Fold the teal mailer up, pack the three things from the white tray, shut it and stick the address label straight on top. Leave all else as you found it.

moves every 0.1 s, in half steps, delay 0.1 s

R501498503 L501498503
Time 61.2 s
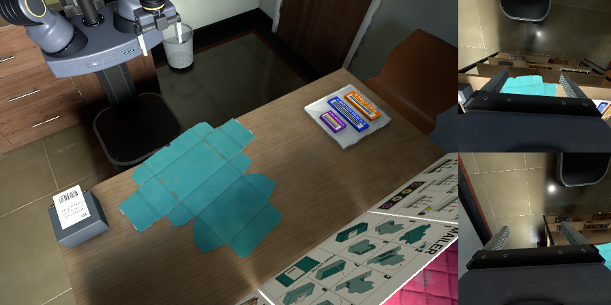C558 R299644385500600500584500554110e311557457 L453648440500600500584500554110e450559512

R501504503 L501504503
R501518503e500518500 L501520503e501518498
R499534502e500536500 L501536503e500536500
R501544503e500544500 L499544502e500544500
R501542503e500542500 L499542502e500542500
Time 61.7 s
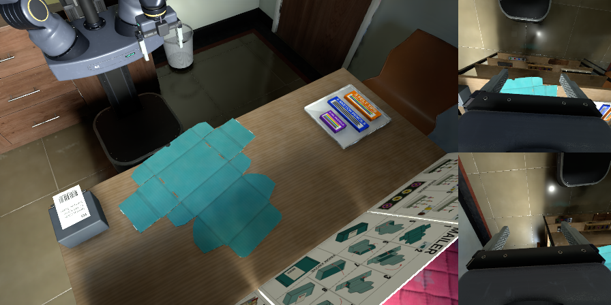C558 R299651385500600500584500554110e311563457 L453655440500600500584500554110e450565512

R501536503e501542503 L501538503e499542502
R499520502e501532503 L501522503e499530504
hold
hold
R501500503
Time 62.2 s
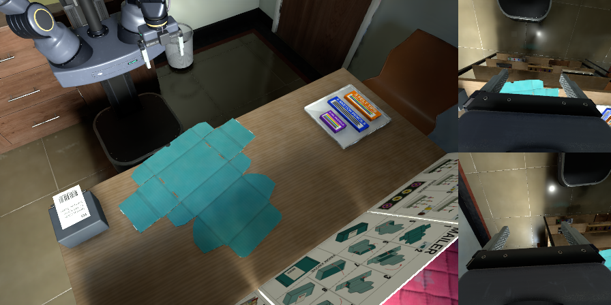C558 R299656385500600500584500554110e311569457 L453660440500600500584500554110e450571512

hold
L501500503
B502501500
B507505500
B515510499
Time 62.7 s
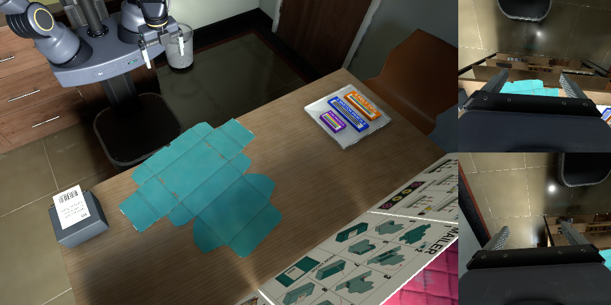C558 R300656384500600500584500554110e313569456 L454660439500600500584500554110e452571511

B524515499
B532521499
B539526499
B544529499
B549532498
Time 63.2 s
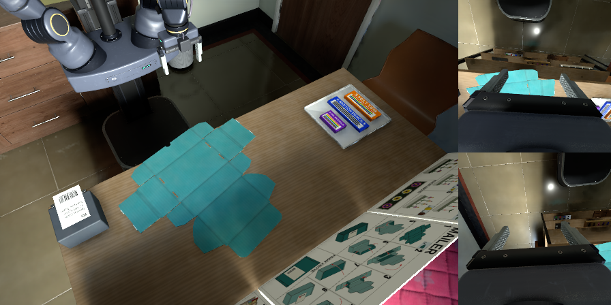C558 R320656376500600500584500554110e332569448 L474660430500600500584500554110e472571502

B553535498
B557537498
B557537498
B556536498
B553534499
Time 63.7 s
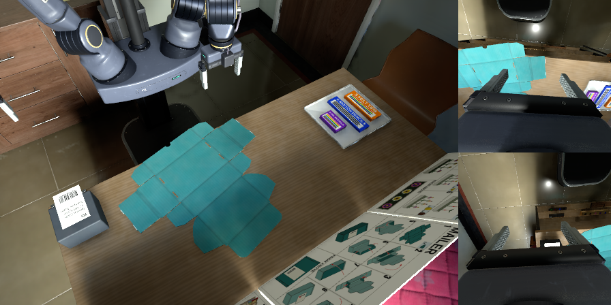C558 R352656361500600500585500553110e365569433 L507660414500600500584500553110e504571487

B551533499
B546530499
B541527498
B535523498
B527518499
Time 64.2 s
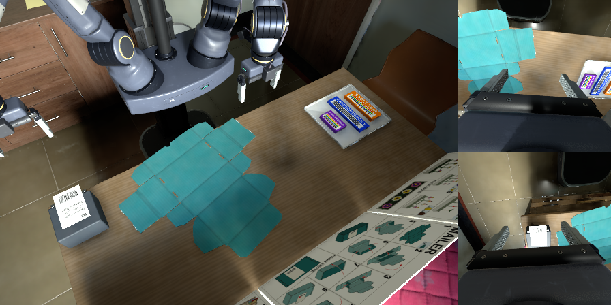C558 R378656349500600500585500553110e391569422 L532660402500600500585500553110e531571474

B520513500
B510507500
hold
hold
hold
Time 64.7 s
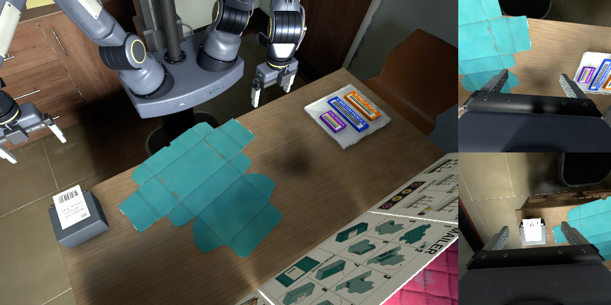C558 R383656347500600500585500553110e397569419 L538660400500600500585500553110e537571472

hold
hold
hold
hold
R525508505502498501490 L495510504500514500480
R553522507503496502500 L488522507498528499500
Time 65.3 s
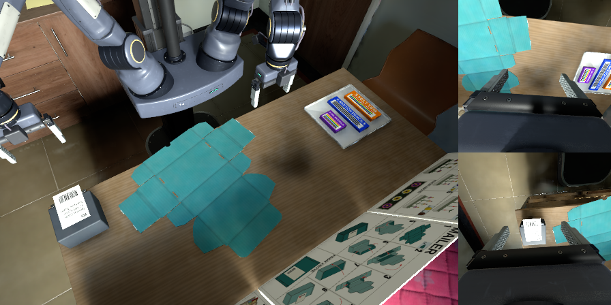C558 R384656347500600500585500553110e396569419 L538660399500600500586500552110e537571471

R576532508504494505500 L484534509499542497500
R596540512506494506500 L481540511499554497500
R603542512507494504500 L479542510499556497500
R608544512507492504500 L478544511499558497500
R603542512505492503500 L479544510498556499500
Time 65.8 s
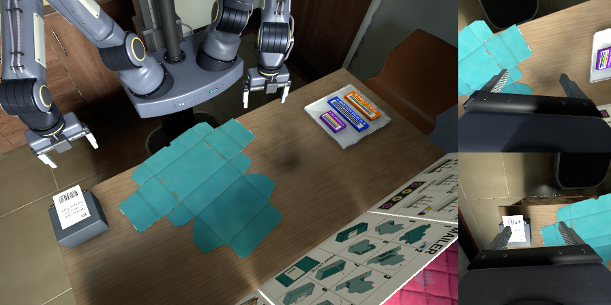C558 R408667348495600506582501557100e397571411 L533671401502600500600498509110e538573468

R606544514507492504500 L479544510498558499500
R602542513507494504500 L479542510498556496500
R606544511507494504500 L476544510498558496500
R603542512507492504500 L476544510499558497500
R603542512507492504500 L478544511499558497500
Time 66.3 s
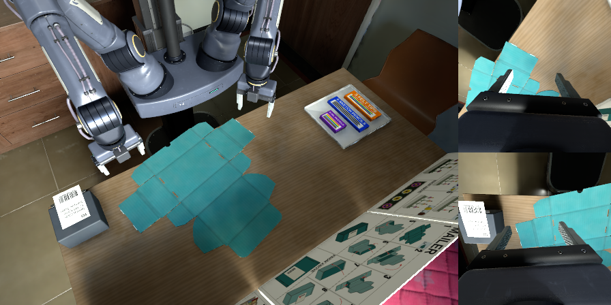C558 R437679351490599512578501563100e405578393 L527683403504600497589495455090e540575463

R603542512505492503500 L479544510498556499500
R603542512505492503500 L479542510499554497500
R606544511507494504500 L482534509499546497500
R603544512507494504500e579552445 L486526507498536499500
R584534511503494502500e564546459 L494514506500518500500
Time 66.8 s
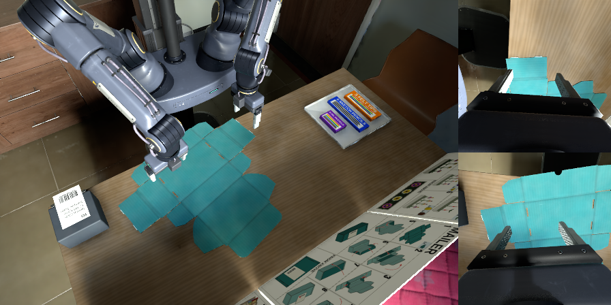C558 R466692353484597517573500568100e424590375 L521695405504600494557493418090e542579457

R560524507502496501500
R533512505502498501500
hold
hold
hold
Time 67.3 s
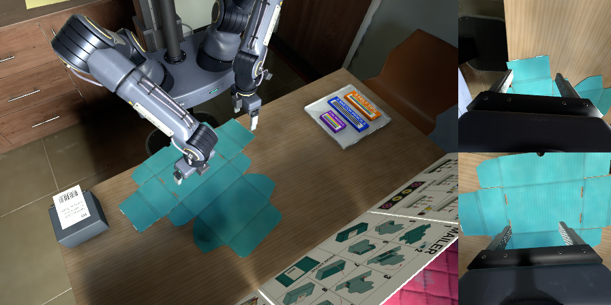C558 R477696354482596519571500570100e431594372 L521696406504600494553493415090e542579456

hold
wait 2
L499498504
hold
L499498502
hold
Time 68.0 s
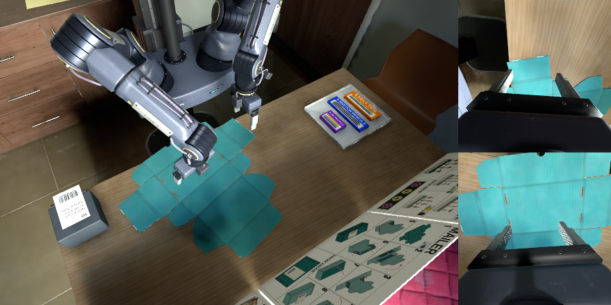C558 R477696354482597519571500570100e431594372 L521696406504600494553493415090e542579457

hold
R499518502
R499540502
R500562500
R501572498
R498554499
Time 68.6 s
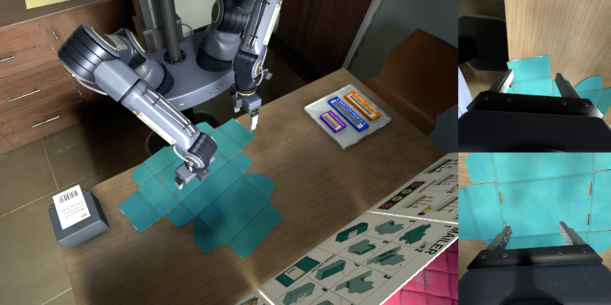C558 R477709353482596519571500570100e435600367 L521696406504600494553493415090e542579456

R499528502498498499500
R499514502
R502508501
R515508506500504500500
R535508509500506500500
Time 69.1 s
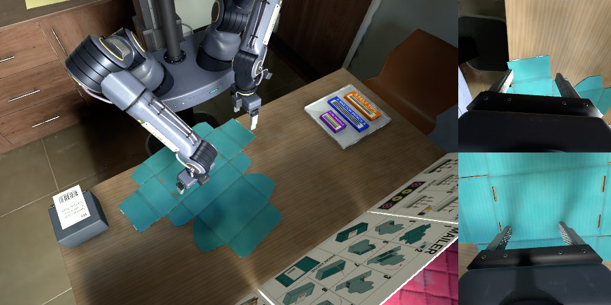C558 R478713354482597518571500570100e436603366 L521695406504600494553493415090e542579456

R556508514500508500500
R570508518500510500500
R575508522500512500500
R576508520498514499500
R575508522498512499500
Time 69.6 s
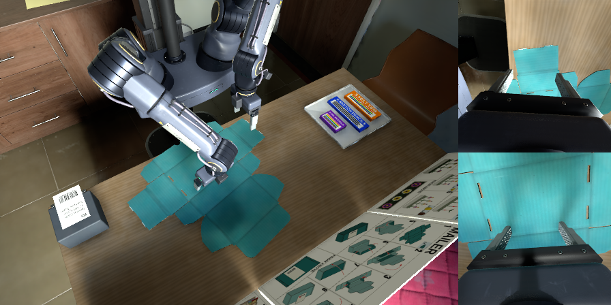C558 R495713357483597520578500563099e448607367 L521696406504600494553493415090e542579456

R573508520500512500500e547532503 L499500502
R575508522500512500500 L497510498
R571508519500512500500 L492518494
R561508517500510500500 L487528491
R548508515498506499500 L482536488
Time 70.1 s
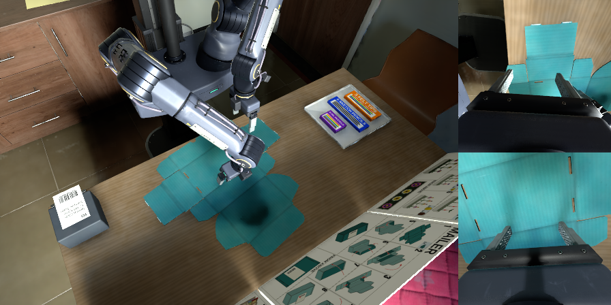C558 R514713360486596522584500554100e460613369 L519700405504600494553493415090e541581452

R527512511498504499500 L480540487
R507516507 L482538488
R500522507 L484530492
R499530509 L488522492
L493512496
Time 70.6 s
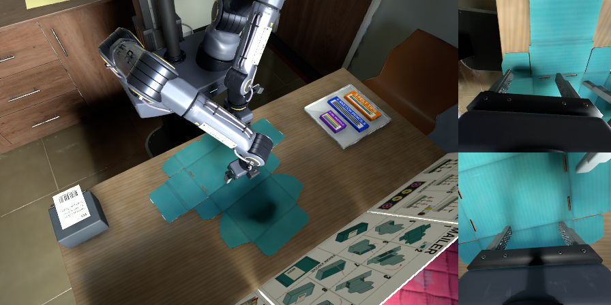C558 R517713361487597521585500553100e462614370 L514709402504600494553493415090e537586441

hold
hold
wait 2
R499524509
R499520509
R508518510502502501500
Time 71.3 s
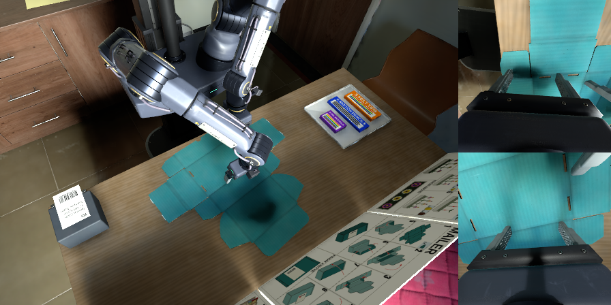C558 R517713361487597521585500553100e462614370 L514709401504600494553493415090e537586441

R518518512502506501500
R531518511502508501500
R540518512500510500500
R543520512500512500500
R544520510500512500500
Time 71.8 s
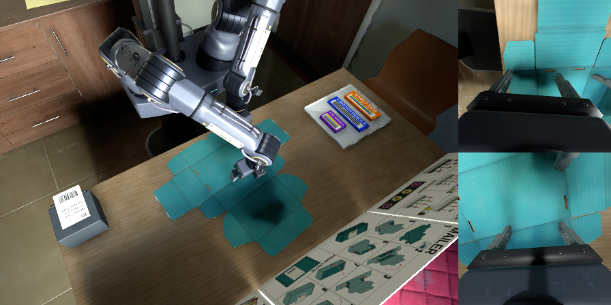C558 R524713362488596523588500547100e467618372 L514709401504600494553493415090e537586441

R544520510498510499500
R544520510498510499500
R538520511500510500500
R528518509
R514508507500504500500
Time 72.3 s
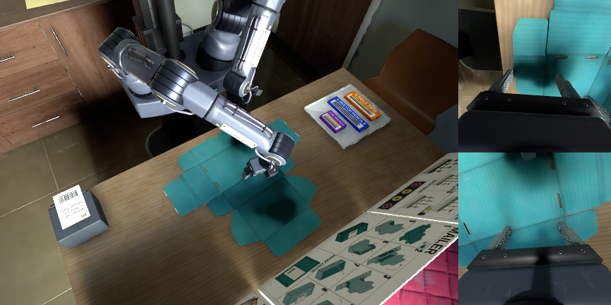C558 R534713363490597524592500540100e474623375 L514709401504600494553493415090e537586441

R504496505
R479482503500496500500
R452470499500492500500
R437476493498488499500
R435492490500482500500
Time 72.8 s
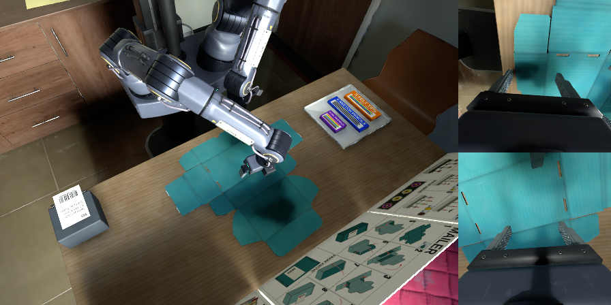C558 R526708363489597523589500545100e467615373 L515709401504600494553493415090e537586441

R445500492500484500500
R460500495500488500500e473492486
R477498499
L499500502
hold
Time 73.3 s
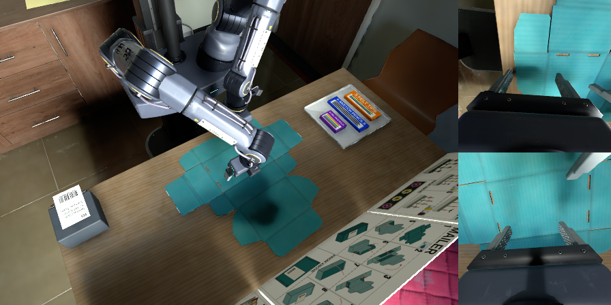C558 R517708361487597522585500553100e461612371 L514709401504600494553493415090e537586441

hold
hold
R489508495500494500500 L494500498500498500500
R478516490500488500500 L488500497
R483520493 L482500495500496500500
R494522498 L479500495498494499500
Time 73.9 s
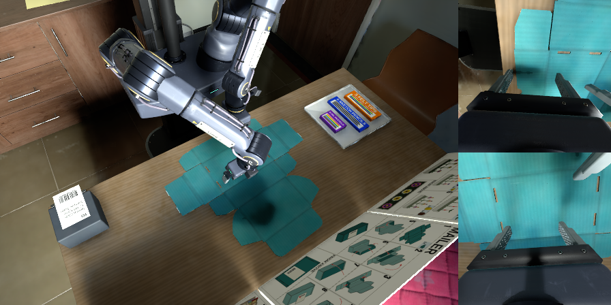C558 R514711360485597521582500557100e460613370 L512709400504600494554493416090e536586440

R498526503 L481500497498494499500
R497530505 L487500498500496500500
R496532507 L494500498
hold
hold
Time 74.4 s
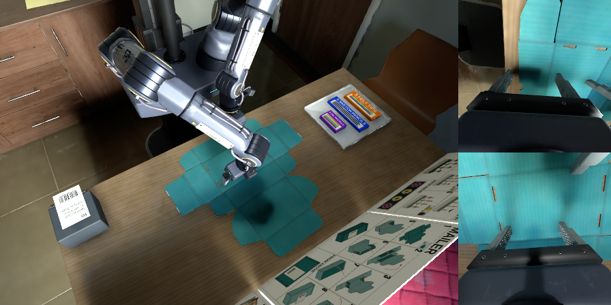C558 R514713360486597520582500557100e460614369 L509710400504600494557493418090e533586438

L500500500
L500500500500498500500
hold
L501504498
L503512495
L506516494
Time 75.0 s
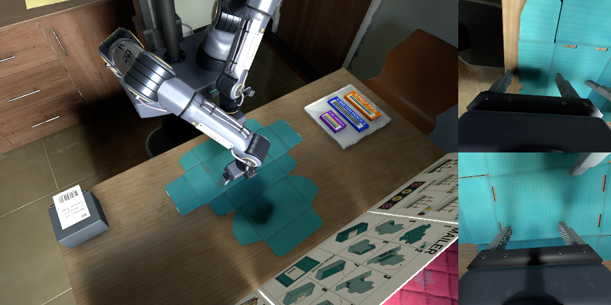C558 R514713360486597520582500557100e460614369 L509711399504600494558493419090e533587437

L505514496
R494532506502498501500 L506508492
R493532507 L510502485
R492532509 L514500483
L513498485
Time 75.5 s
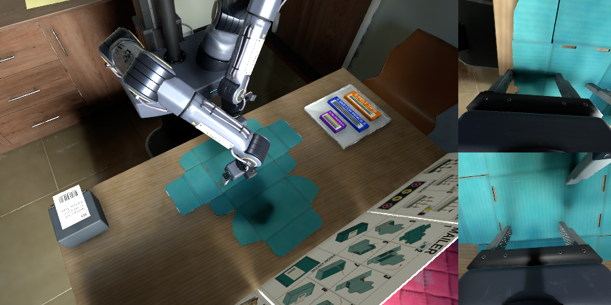C558 R514713360486597520582500557100e460614369 L511713397504600495558494418092e535590435

R490532510 L514494483
L511488483
L510484482
R489532512 L510482482
L510482482494498498507
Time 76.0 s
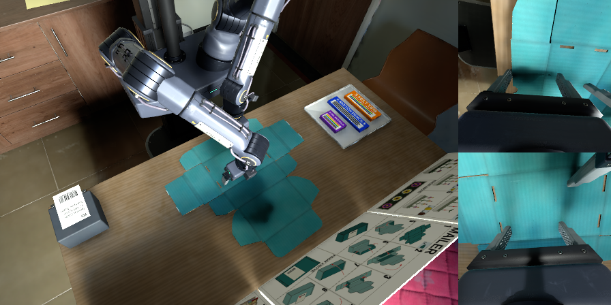C558 R514713360487597519583500556100e460613370 L512712397503600497557496418093e536589436

R489532512505494503500 L510482482
L511482481
L511484481
L511486481
L511490481
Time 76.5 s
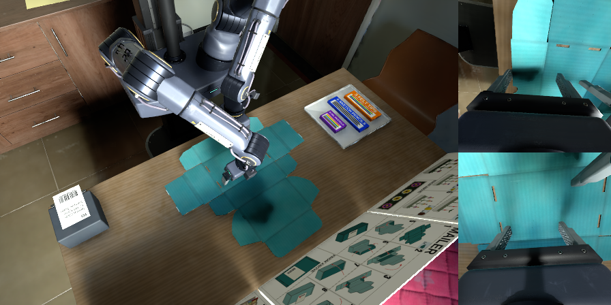C558 R514713360487597519582500557100e460613369 L512708396503600497557496418093e537588439

L507496483
R490532510505496503500 L503506488
R492532509 L499512494
R493532507 L494514501
L491514506
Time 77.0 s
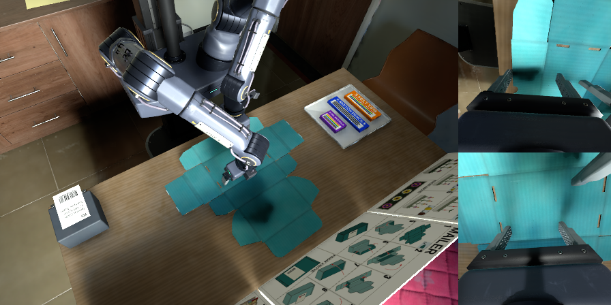C558 R514713360487597520582500557100e460614369 L512709397503600496557495418091e535588438

R494532506503498502500 L489514509497500498500
L494514508497500498500
L503508495495500497500
L508496488490500493500
L504484493480500484500
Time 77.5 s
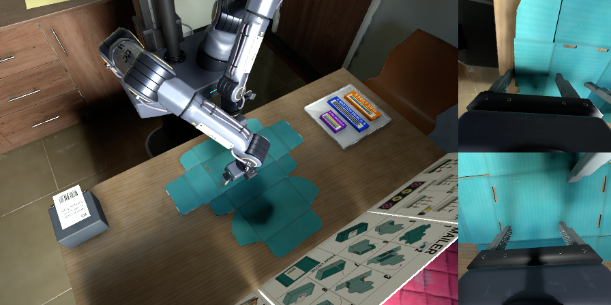C558 R514713360486597521582500557100e461614369 L511712397506599491558489419090e530587436

L501474498473500479500
L501468498470500477500e377458525
L501468498470500477500
L502468501471498478500
L511464498475498483500e427486533
